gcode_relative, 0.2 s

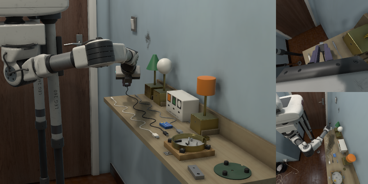R 107 512 73, -66 26 -70, 37 93 0, 16. Base. Camera 1738 -286 518, -85 45 -26, 46 89 1

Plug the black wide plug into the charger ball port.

G91 G1 X25.3 Y-1.7 Z19.1 A0.1 B-0.1 C-8.1 S0.0
